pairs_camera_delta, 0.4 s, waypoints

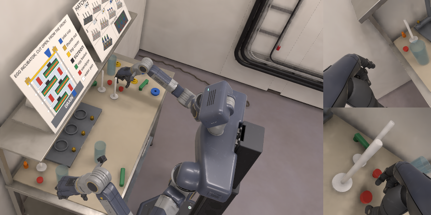R -234 -141 1970, -20 63 75, -88 -45 15, 30, tips 15 15 125, 16 77 125, 6 44 74, -10 40 66, -21 39 60. L -347 327 1276, -17 64 75, 95 32 -6, 72, tips 15 12 123, 15 -106 124, 7 -44 75, -10 -40 66, -21 -39 60. Base. Camera 2344, 17 -64 -75

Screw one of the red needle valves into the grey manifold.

R: position x=-1 y=+1 z=+3 rotation rx=+0.1 ry=+0.0 rz=+0.4 grip=-4 thumb thumb_x=-1 thumb_y=+2 thumb_z=+0 index index_x=-1 index_y=+0 index_z=+0 middle middle_x=+0 middle_y=+0 middle_z=+1 ring ring_x=+0 ring_y=+0 ring_z=+1 little little_x=+0 little_y=+0 little_z=-1 | L: position x=+0 y=+0 z=+0 grip=+1 thumb thumb_x=+0 thumb_y=+0 thumb_z=+0 index index_x=+0 index_y=+0 index_z=+0 middle middle_x=+0 middle_y=+0 middle_z=+0 ring ring_x=+0 ring_y=+0 ring_z=+0 little little_x=+0 little_y=+1 little_z=+0 | base forward=+0 left=+0 turn_left=+0.0
